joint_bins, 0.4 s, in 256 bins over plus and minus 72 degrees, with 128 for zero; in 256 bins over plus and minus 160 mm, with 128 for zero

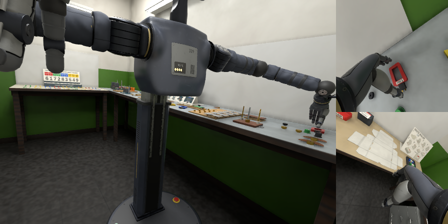R joints 76 89 -60 124 74 -76 44, 454 -395 1037, 0 0 -100, 99 -14 0, 61, tips 15 -6 125, 15 97 126, 6 43 74, -10 41 66, -21 39 60. L joints 55 88 -72 70 56 -73 94, 364 779 861, 0 1 -100, 20 -98 -1, 96, tips 15 12 123, 21 -105 125, 4 -106 126, -13 -107 121, -28 -105 102. Torso joints 652. Base. Camera 611 -375 1025, -82 53 -19, 53 85 8

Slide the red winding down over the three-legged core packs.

128 128 128 128 128 128 128 162 128 128 128 128 128 128 128 128 128 128 128 128 128 128 128 124 126 126 126 128 133 131 255 128 128 128 128 128 128 128 128 128 128 128 128 128 128 128 128 128 128 128
